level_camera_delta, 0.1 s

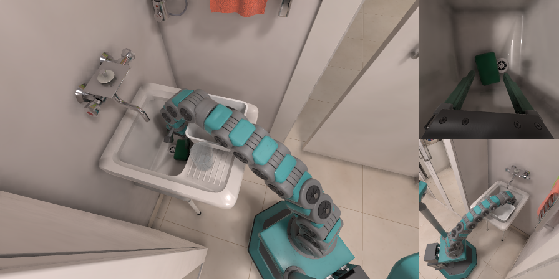R -191 870 420, -11 99 -9, -91 -6 42, 68. Camera 1466, -5 89 45, 100 6 0

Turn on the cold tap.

R499492501502500501500
